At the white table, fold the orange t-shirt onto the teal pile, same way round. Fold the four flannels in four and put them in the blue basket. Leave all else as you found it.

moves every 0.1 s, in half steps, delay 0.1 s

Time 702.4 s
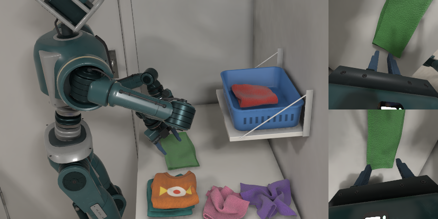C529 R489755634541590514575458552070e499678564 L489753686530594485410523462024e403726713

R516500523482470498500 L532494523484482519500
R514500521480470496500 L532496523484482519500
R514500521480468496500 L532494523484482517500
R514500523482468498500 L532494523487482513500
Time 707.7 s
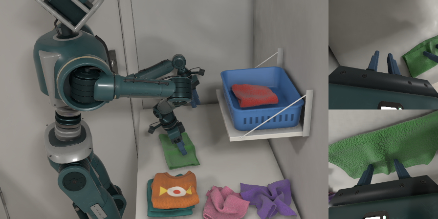C529 R500772651534594504489500599055e499673594 L519749706531593479445500417024e430719710

R498506498500500500497
hold
R500506498500500502497
hold
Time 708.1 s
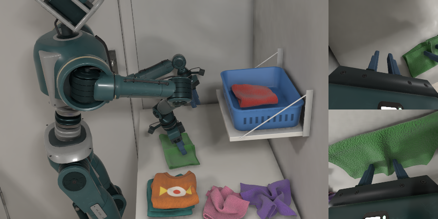C529 R500772651534594504489500599050e499673594 L519749706531593479445500417024e430719710

R500508498500500500497
hold
R498506500500500500497
hold
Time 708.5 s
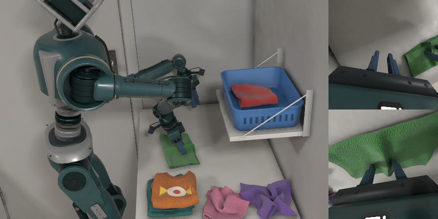C529 R500772651535594504489500599045e499673594 L519749706531593479445500417024e430719710

R498506500500500502497
hold
R500508498500500502497
hold
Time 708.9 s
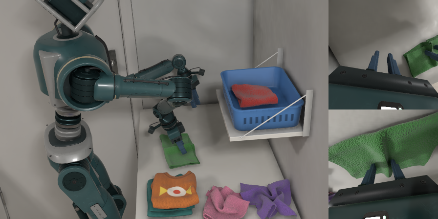C529 R500772651534594504489500599040e499673594 L519749706531593479445500417024e430719710

R498506498500502500497
hold
R498508498500500500497
hold
